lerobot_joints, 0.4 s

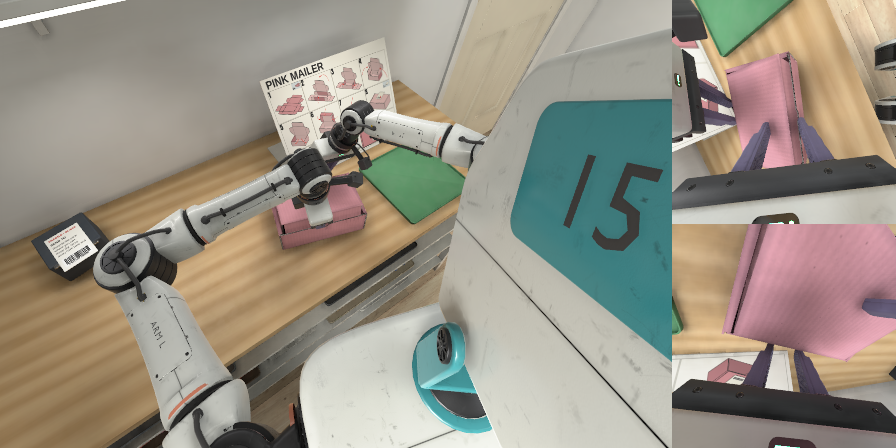R joints 97 5 -111 48 -61 56 19, 655 18 59, 22 37 -91, -33 90 28, 38. L joints 89 26 -82 104 75 -87 -13, 501 48 106, 31 -11 -94, -95 -2 -31, 52. Torso joints 287. Base. Camera 65 147 744, 52 -18 -84, -28 -96 3
{"right_j1.pos": 96.8, "right_j2.pos": 5.2, "right_j3.pos": -111.2, "right_j4.pos": 47.9, "right_j5.pos": -61.0, "right_j6.pos": 56.2, "right_j7.pos": 18.5, "right_grip.pos": 30, "left_j1.pos": 89.0, "left_j2.pos": 26.4, "left_j3.pos": -81.9, "left_j4.pos": 103.7, "left_j5.pos": 74.8, "left_j6.pos": -87.5, "left_j7.pos": -13.0, "left_grip.pos": 41, "t1.pos": 287.3, "forward.pos": 0.0, "left.pos": 0.0, "turn_left.pos": 0.0}

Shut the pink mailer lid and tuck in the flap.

{"right_j1.pos": 96.8, "right_j2.pos": 5.2, "right_j3.pos": -111.2, "right_j4.pos": 47.9, "right_j5.pos": -61.0, "right_j6.pos": 56.2, "right_j7.pos": 18.5, "right_grip.pos": 30, "left_j1.pos": 87.0, "left_j2.pos": 22.0, "left_j3.pos": -79.8, "left_j4.pos": 88.3, "left_j5.pos": 87.0, "left_j6.pos": -91.7, "left_j7.pos": -22.9, "left_grip.pos": 40, "t1.pos": 287.2, "forward.pos": -0.2, "left.pos": 0.0, "turn_left.pos": 0.0}
